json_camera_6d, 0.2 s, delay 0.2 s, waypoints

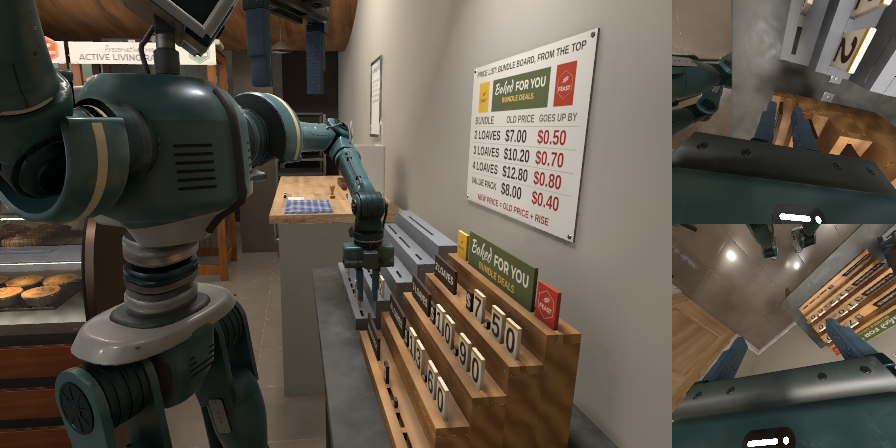R -52 -168 508, 0 98 22, 42 -20 89, 110. L 73 163 1000, 0 98 21, 100 -2 9, 22. Base. Camera 1288, 0 -98 -22
{"right": {"position": [-0.052, -0.168, 0.508], "rotation": [-0.908, -0.088, 0.411, 0.420, -0.199, 0.886], "gripper": 0.110}, "left": {"position": [0.073, 0.163, 1.000], "rotation": [-0.089, -0.210, 0.974, 0.996, -0.024, 0.086], "gripper": 0.022}, "base": [0.000, 0.000, 0.000]}

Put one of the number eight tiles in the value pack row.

{"right": {"position": [-0.052, -0.169, 0.508], "rotation": [-0.908, -0.087, 0.411, 0.420, -0.199, 0.886], "gripper": 0.110}, "left": {"position": [0.064, 0.143, 1.089], "rotation": [-0.090, -0.211, 0.973, 0.996, -0.022, 0.088], "gripper": 0.022}, "base": [0.000, 0.000, 0.000]}
